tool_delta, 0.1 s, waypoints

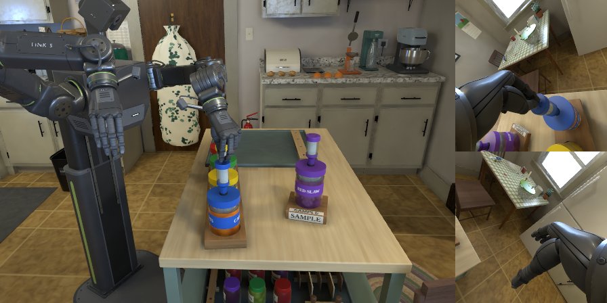R -248 263 684, 0 100 0, 32 0 -95, 81, tips 13 -10 103, 18 89 104, 3 90 105, -11 90 102, -24 88 86. L -21 348 775, 0 100 1, -51 -1 86, 0, tips 12 -36 104, 19 -40 105, 6 -42 104, -8 -33 50, -17 -33 45. Base. Camera 1447, -1 39 92, 100 2 0

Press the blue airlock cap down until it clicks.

R500498499500500499500 L500501497500500500500t502487495i498505497m499503498r499499499l500499499 B500500500
